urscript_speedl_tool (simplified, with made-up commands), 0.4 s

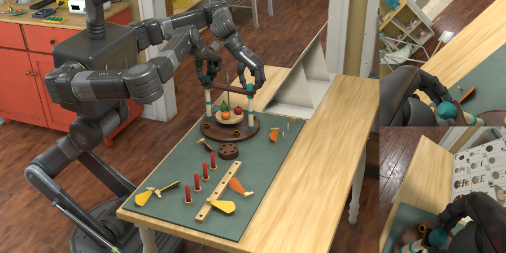R 2 757 1590, 0 100 0, 67 0 74, 23, tips 15 24 124, 24 62 126, 6 62 126, -9 40 66, -21 39 60. L 149 757 1495, 0 100 0, -85 1 53, 22, tips 14 -26 124, 24 -63 126, 7 -63 126, -10 -40 66, -21 -39 60. Base. Camera 955, -4 52 86, 100 8 0

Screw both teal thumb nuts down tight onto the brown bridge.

right: speedl(in_tool([0.002, 0.000, 0.000, 0.00, 0.00, 0.76]), a=5)
right: rq_move(240)
right: set_thumb([0.002, 0.027, -0.005])
right: set_index([-0.002, -0.001, -0.004])
right: set_middle([0.000, -0.018, -0.004])
right: set_ring([0.000, 0.000, -0.008])
right: set_little([0.002, 0.000, -0.009])
left: speedl(in_tool([0.000, 0.001, -0.001, 0.01, 0.01, 0.76]), a=5)
left: rq_move(241)
left: set_thumb([0.003, -0.022, -0.006])
left: set_index([-0.003, 0.013, -0.004])
left: set_middle([-0.002, 0.008, -0.004])
left: set_ring([0.000, 0.000, -0.013])
left: set_little([0.002, 0.000, -0.009])
set_base([0.000, 0.000, 0.000])
